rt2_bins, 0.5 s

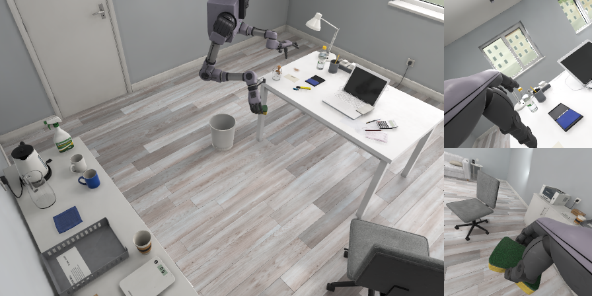R 328 -357 1011, 30 6 -95, 24 -97 1, 44, tips 15 11 125, 22 70 126, 5 69 126, -12 65 122, -32 64 110. L 430 442 1022, 44 34 -83, -60 -57 -55, 96, tips 15 12 123, 26 -105 124, 5 -106 125, -16 -106 122, -40 -102 103. Base. Camera 554 -2102 2336, -19 70 -69, 96 27 0

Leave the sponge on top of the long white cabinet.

0 128 128 128 128 128 128 180 128 128 128 128 128 128 128 128 128 128 128 128 128 128 128 128 128 128 128 128 128 0 128 128 128 128 128 128 128 128 128 128 128 128 128 128 128 119 99 117
